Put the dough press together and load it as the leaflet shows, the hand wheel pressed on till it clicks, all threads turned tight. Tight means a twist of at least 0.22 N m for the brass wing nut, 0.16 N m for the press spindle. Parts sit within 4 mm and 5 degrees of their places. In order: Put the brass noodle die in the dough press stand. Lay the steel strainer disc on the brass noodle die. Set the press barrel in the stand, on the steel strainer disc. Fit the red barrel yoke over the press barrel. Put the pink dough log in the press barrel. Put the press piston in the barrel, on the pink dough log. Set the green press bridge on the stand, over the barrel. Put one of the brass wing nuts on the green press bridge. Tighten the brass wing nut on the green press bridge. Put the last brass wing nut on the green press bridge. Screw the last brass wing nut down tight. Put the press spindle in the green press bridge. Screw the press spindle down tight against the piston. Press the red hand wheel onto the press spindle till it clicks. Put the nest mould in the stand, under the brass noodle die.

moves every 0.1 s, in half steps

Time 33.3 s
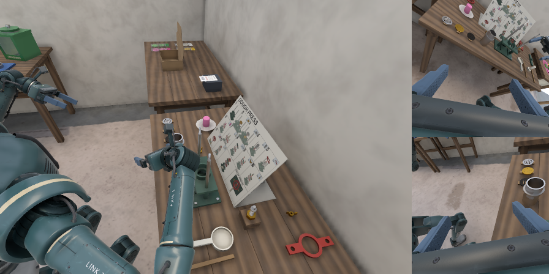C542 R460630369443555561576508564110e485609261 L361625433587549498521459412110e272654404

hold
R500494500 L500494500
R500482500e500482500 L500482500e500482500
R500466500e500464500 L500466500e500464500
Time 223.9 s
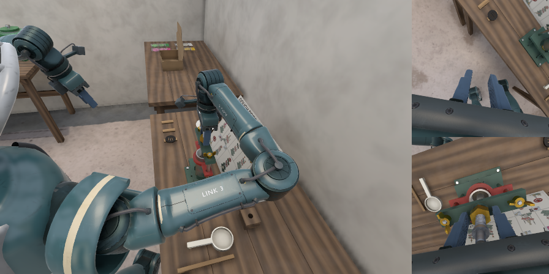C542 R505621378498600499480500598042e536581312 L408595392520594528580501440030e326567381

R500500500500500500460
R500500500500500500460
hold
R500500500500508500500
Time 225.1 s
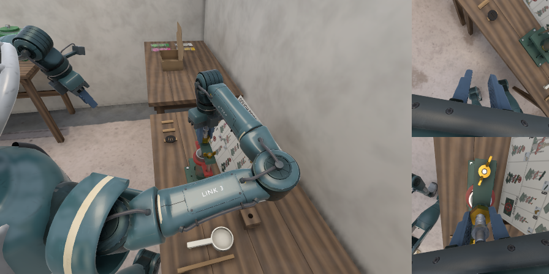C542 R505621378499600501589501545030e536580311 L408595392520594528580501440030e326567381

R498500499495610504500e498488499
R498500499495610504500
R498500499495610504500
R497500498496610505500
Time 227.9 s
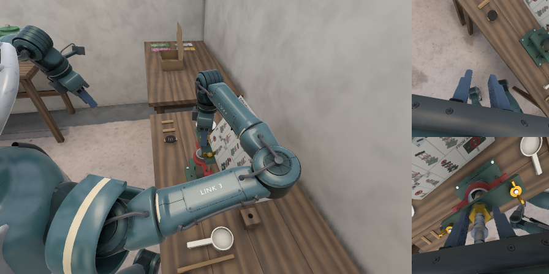C542 R505621378498600499488499401042e536577311 L408595392520594528580501440030e326567381

R500500500503384500500
R500502500503382500500e500500500
R500500500503384500500
R500500500503384500500
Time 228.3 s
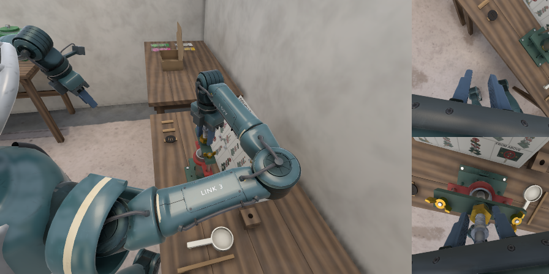C542 R505621378498600499566501425042e536578311 L408595392520594528580501440030e326566381

R500500500503384500500
R500500500503384500500
R502500501503384500500e500500500
R500500500503384500500
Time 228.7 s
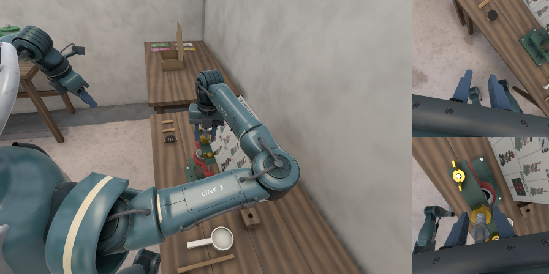C542 R505621378497600499600503509042e536579311 L408595392520594528580501440030e326567381

R500500500503384500500
R500500500503384500500
R500500500503384500500
R500500500503384500500e500500500
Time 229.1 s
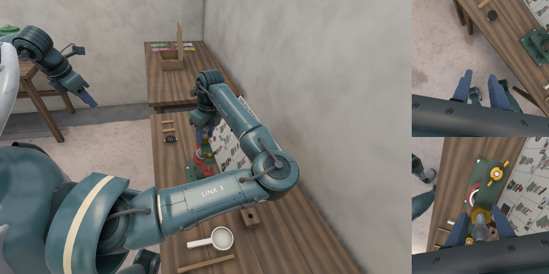C542 R505621378497600499560502580042e536580312 L408595392520594528580501440030e326567381

R500500500503384500500
R500500500503386500500
R500500500501408498500
R500500500501452498500
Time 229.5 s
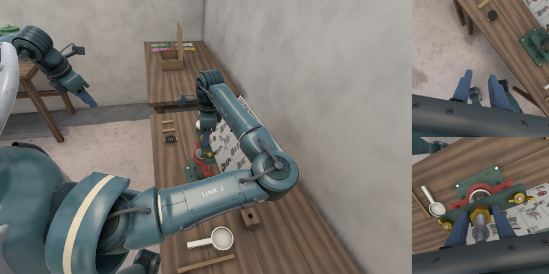C542 R505621378498600499487501599042e536581312 L408595392520594528580501440030e326566381

hold
hold
R500500500500500500460
R500500500500500500460
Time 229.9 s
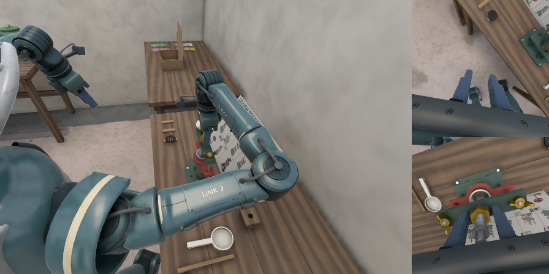C542 R505621378498600499480500598038e536581312 L408595392520594528580501440030e326566381

R500500500500500500460
R500500500500502500466
hold
hold
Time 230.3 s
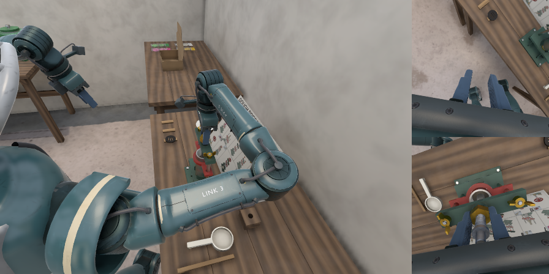C542 R505621378498600499481500598030e536581312 L408595392520594528580501440030e326566381

R500500500499522502500
R500500500499562502500
R500500500497594500500e500492497
R500500500497604500500
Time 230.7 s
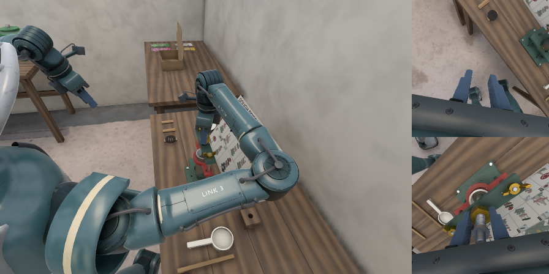C542 R505621378498600500519501598030e536580312 L408595392520594528580501440030e326567381

R500500500496604502500
R501500498496604502500
R500500497496606502500
R500500497495606504500e500492497
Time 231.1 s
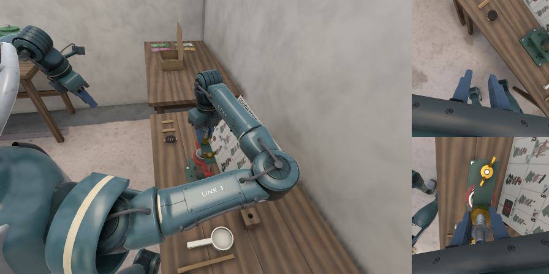C542 R505621378499600500587500550030e536580311 L408595392520594528580500440030e326567381

R500500497495606504500
R500500497496606505500
R498500499496606505500
R497500498496606505500
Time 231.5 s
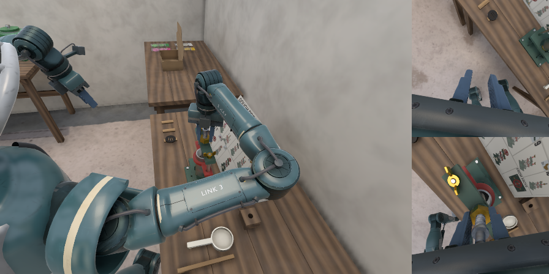C542 R505621378500600500597500477030e536579311 L408595392520594528580501440030e326567381

R497500498496604505500e498490499
R497500498495606506500
R497500498498606506500
R497500498498606506500
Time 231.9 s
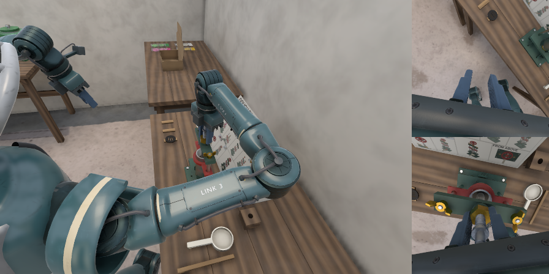C542 R505621378500600499554500416030e536578311 L408595392520594528580501440030e326566381

R497500498498606506500
R496500499498604506500
R496500499498594506500e498492499
R496500499499578504500
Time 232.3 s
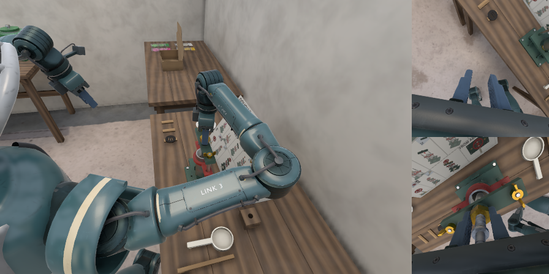C542 R505621378499600499486499401030e536577311 L408595392520594528580501440030e326567381

R496500499499550504500
R496500499499522504500
hold
hold
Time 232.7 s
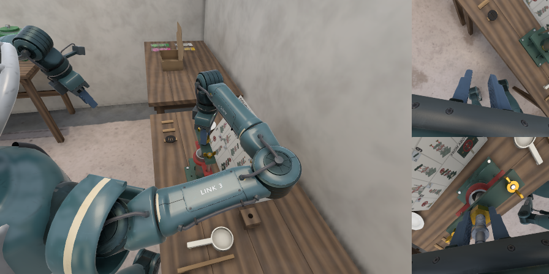C542 R505621378499600499471499404030e536577311 L408595392520594528580501440030e326567381

R496500499499500504512
hold
R497500500
hold
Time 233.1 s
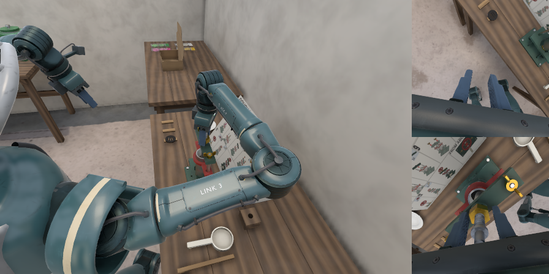C542 R505621378498600499470498405042e536577311 L408595392520594528580501440030e326567381

R500500500500492500500
R500500500501460498500
R500500500503426500500
R500500500502408501500
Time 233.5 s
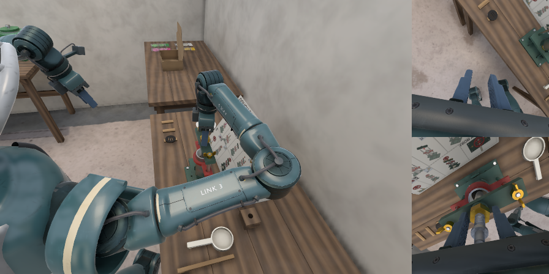C542 R505621378498600499505499400042e536577311 L408595392520594528580501440030e326567381

R500500500503404500500
R500500500501402498500e499498502
R500500500501410498500
R499500502500444500500
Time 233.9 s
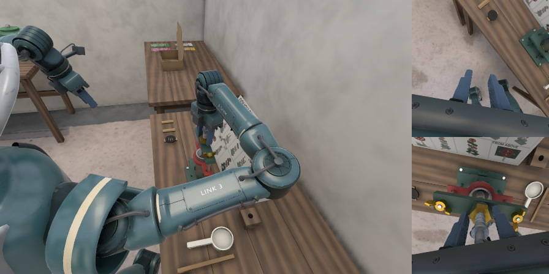C542 R505621378498600499565500424042e536578311 L408595392520594528580501440030e326567381

R500500500500478500500
hold
R500500500502500501460
R502500501502502501460
